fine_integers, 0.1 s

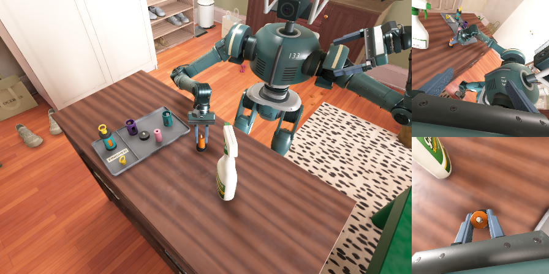R 498 -169 57, 46 23 -86, 46 -89 0, 28. L 265 206 424, 3 -84 -54, -89 -27 37, 110. Base. Camera 1061 152 800, -59 -31 -75, -47 88 0
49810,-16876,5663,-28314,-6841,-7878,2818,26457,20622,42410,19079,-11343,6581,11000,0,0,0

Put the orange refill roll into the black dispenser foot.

49739,-16919,4973,-28367,-6986,-7627,4518,26579,20586,42392,19085,-11338,6566,11000,18,-19,-2
